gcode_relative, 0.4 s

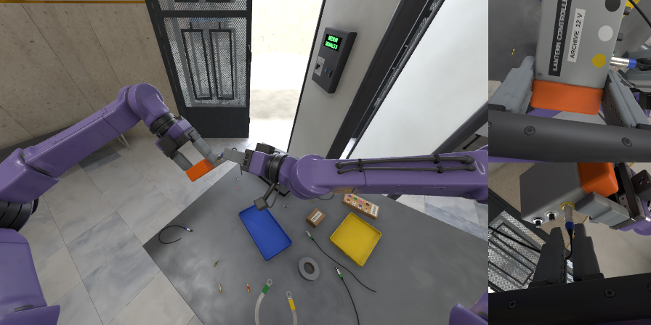R 462 37 303, 56 80 -20, -53 54 65, 13. L 454 119 271, -30 -61 -73, -2 -77 64, 72. Base. Head 0 44. Camera 133 1 592, 72 0 -70, 0 -100 0

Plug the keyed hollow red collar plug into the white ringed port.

T1 G91 G1 X9.9 Y-42.8 Z-0.8 A7.6 B10.2 C-9.6 S12.9
T2 G91 G1 X0.0 Y0.0 Z0.0 A0.0 B0.0 C0.0 S61.6
